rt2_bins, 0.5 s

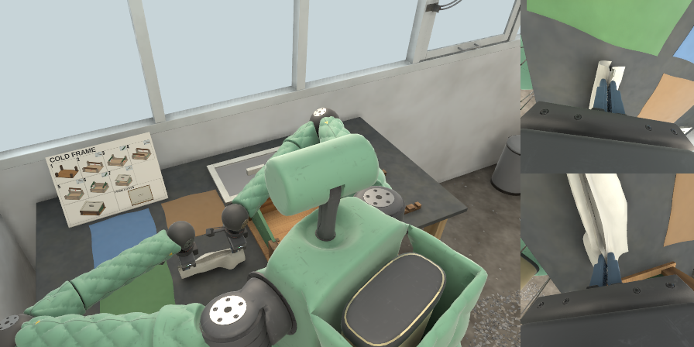R 522 -80 71, 21 -6 -98, 93 -31 22, 4. L 579 90 71, 21 -7 -98, 93 -31 22, 4. Base. Camera -295 489 1235, 58 -51 -63, -67 -74 -3

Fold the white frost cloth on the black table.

0 101 137 109 118 100 129 243 101 138 109 119 100 129 255 128 128 128
